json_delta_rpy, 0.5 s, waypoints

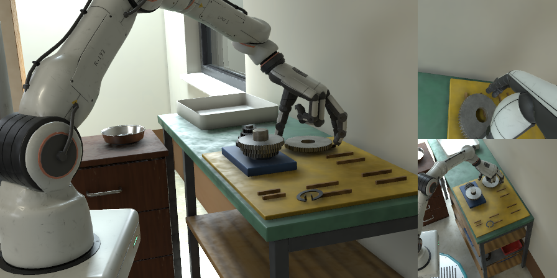R 573 504 45, 0 1 -100, 96 -30 0, 131, tips 21 -10 177, 33 142 178, 9 143 178, -14 57 94, -31 55 85. Camera 376 -821 399, -4 97 -26, 100 3 -5

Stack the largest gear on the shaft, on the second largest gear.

{"arm": {"position": {"x": 1.9, "y": 0.9, "z": -15.7}, "rotation": {"roll": -0.2, "pitch": 0.0, "yaw": 0.0}, "thumb": {"thumb_x": 0.0, "thumb_y": -0.1, "thumb_z": 0.0}, "index": {"index_x": -0.1, "index_y": 0.1, "index_z": 0.0}, "middle": {"middle_x": -0.1, "middle_y": -0.5, "middle_z": -0.1}, "ring": {"ring_x": 0.0, "ring_y": 0.1, "ring_z": 0.2}, "little": {"little_x": 0.8, "little_y": 0.3, "little_z": -0.5}}}
